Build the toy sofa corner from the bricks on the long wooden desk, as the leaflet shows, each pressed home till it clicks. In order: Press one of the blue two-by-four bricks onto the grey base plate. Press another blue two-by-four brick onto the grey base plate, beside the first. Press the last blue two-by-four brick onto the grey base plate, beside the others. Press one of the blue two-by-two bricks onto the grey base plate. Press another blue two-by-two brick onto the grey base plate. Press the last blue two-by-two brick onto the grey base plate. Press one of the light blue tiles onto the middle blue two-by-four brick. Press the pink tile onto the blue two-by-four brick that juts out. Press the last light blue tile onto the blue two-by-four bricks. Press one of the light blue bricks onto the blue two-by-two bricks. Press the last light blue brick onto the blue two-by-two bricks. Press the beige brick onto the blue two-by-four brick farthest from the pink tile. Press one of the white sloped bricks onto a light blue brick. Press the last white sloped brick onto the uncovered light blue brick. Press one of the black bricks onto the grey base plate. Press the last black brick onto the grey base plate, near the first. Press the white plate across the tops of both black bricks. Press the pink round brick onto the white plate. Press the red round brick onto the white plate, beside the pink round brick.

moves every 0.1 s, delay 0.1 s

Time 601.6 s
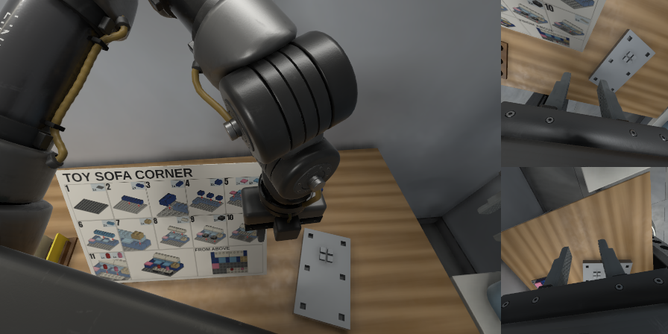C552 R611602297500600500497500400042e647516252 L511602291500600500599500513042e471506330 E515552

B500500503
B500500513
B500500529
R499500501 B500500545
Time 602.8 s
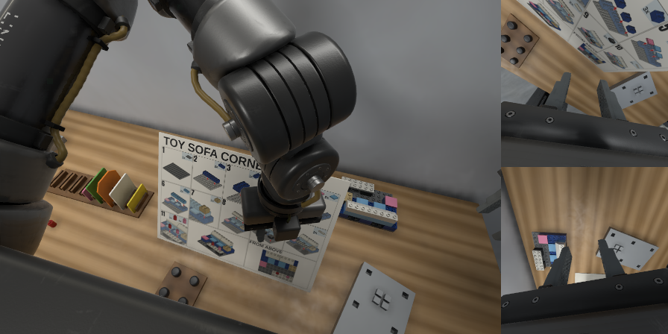C552 R610602298500600500497500400042e648516248 L511602291500600500599500513042e474506330 E515552

B500500544
R501500498 B500500529
B500500515
R502500498 L502500499
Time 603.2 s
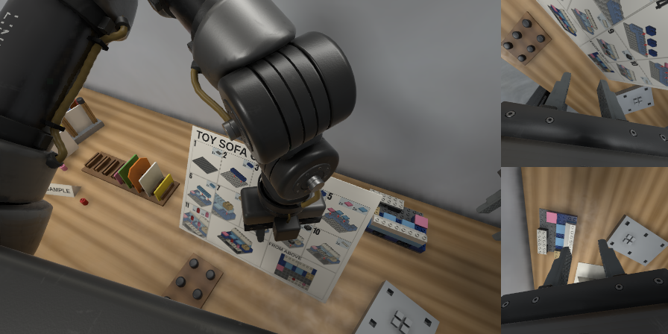C552 R611602298500600500497500400042e648516252 L511602291500600500599500513042e472506329 E515552

hold
hold
hold
hold
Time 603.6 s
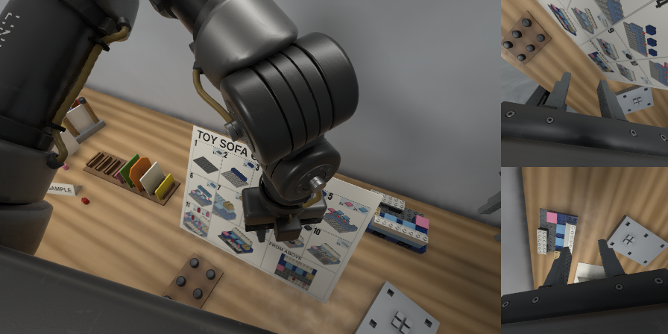C552 R611602297500600500497500400042e647516252 L511602291500600500599500513042e471506330 E515552

hold
hold
L493497508500498500500
L483494518500497500500
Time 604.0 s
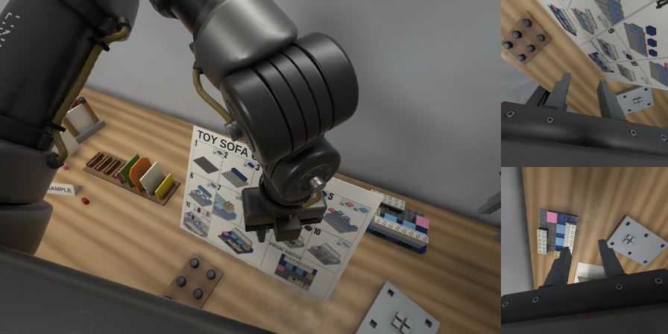C552 R611602297500600500497500400042e648516252 L511602291500600500599500513042e471506329 E515552

L470489531501494500500
L461486541501492500500
L455483548501491500500
L453483549501490501500
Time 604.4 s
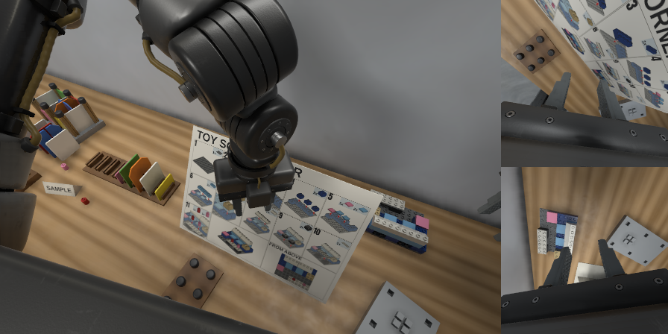C552 R611602297500600500497500400042e648516252 L499597305500600501597500522042e454504333 E515552

L453483550502490501500e431490494
L454483550502490501490e437485486
L454482550502490501500e443487483
L454482549501490501500e450488481
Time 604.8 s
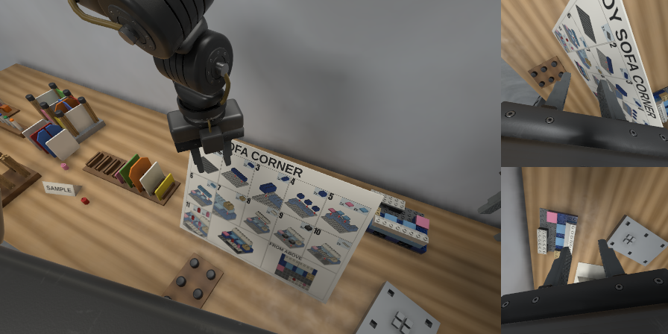C552 R611602297500600500497500400042e648516252 L480590325499600503593500535042e426501332 E515552

L453483550501490501500e456491481
L452485549502490501500e462497484
L449489548502490501500e467497484
L446494546502490501500e471498484
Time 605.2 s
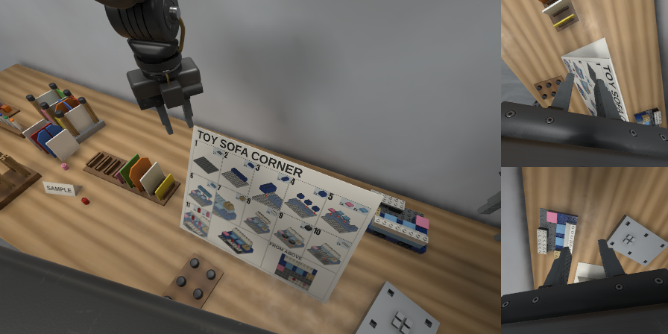C552 R611602297500600500497500400042e648516252 L461584344498600504588500548032e407498325 E515552

L443502541502490501500e472505488
L440509536502489501500
L439517529502489502500
L437524524502490502500
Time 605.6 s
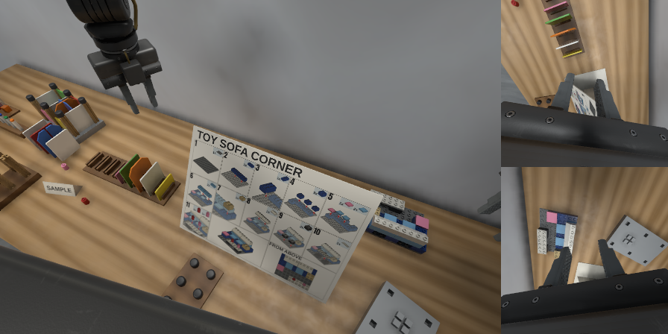C552 R611602297500600500497500400042e648516252 L437585359497600504580500560032e394500319 E515552

L438531517501490502500
L439535513501491501500
L440538509502491502500
L441539507502491502500
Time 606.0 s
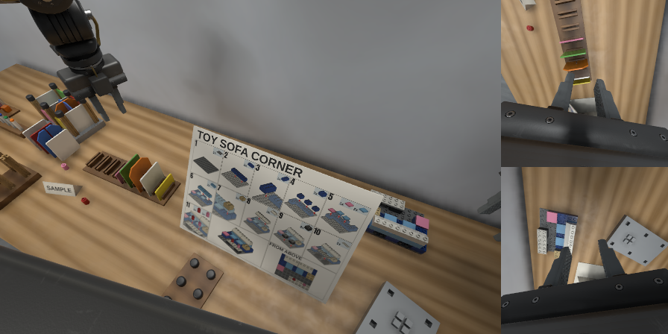C552 R611602297500600500497500400042e648516252 L413598366495600505571500570032e381511317 E515552

L441540506501492502500
L442540506501492501500e477533490
L442541506501492502500e479537491
L443540506502491502500e482538492
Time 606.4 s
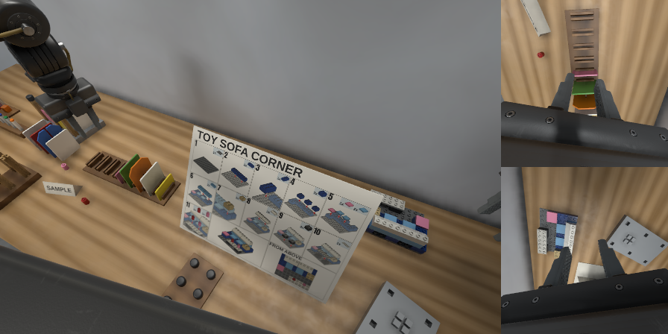C552 R611602297500600500497500400042e648516252 L389614368493600505562500578032e371524312 E515552

L442539507502492502500e486535493
L442539507501492501500e491532496
L442540506501492501500e496529500
L445541506501492501500e501529505
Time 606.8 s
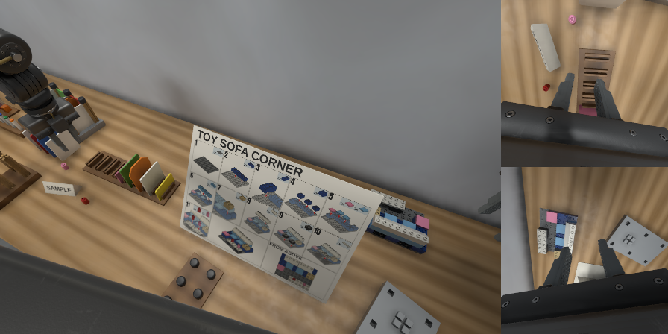C552 R611602297500600500497500400042e648516252 L366630370491600505553500585032e365538310 E515552

L451539506501493502500e505527510
L460536506501494502500e510527512
L474530505501496501500e509523511
L487523503501498501500e507518506
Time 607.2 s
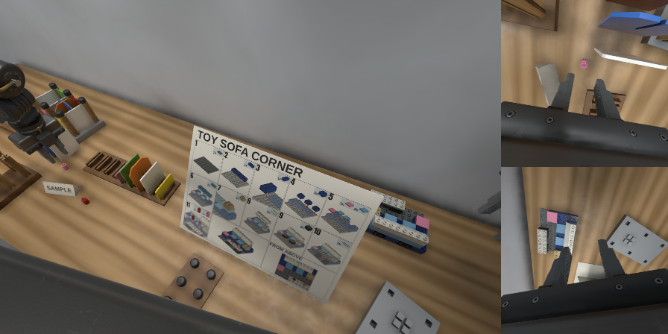C552 R611602297500600500497500400042e648516252 L347645371489599504545501589032e367549313 E515552

L496512502
hold
hold
hold
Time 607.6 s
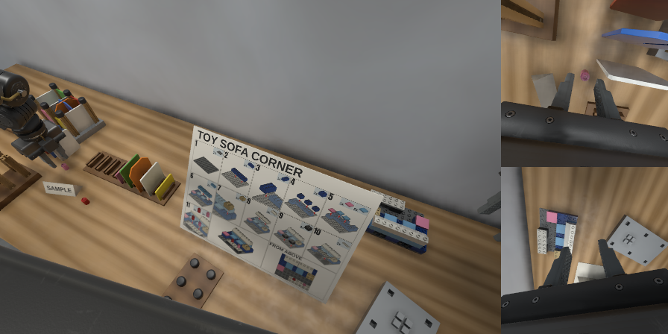C552 R611602297500600500497500400042e648516252 L345650372489599505544501590032e369554315 E515552

hold
L500508500
L499516501
L500518501
L500515501500500500468
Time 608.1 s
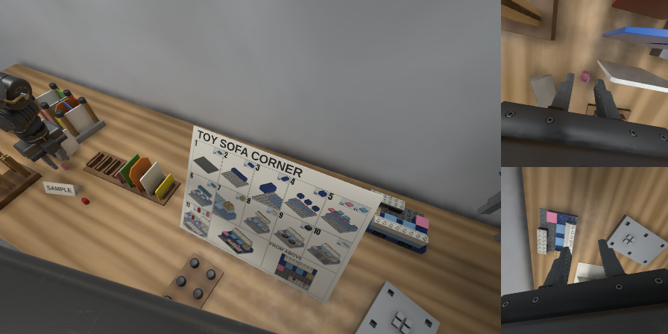C552 R611602297500600500497500400042e648516252 L345653372489599505544501590032e370556316 E515552

L501509500
L500503499
hold
hold
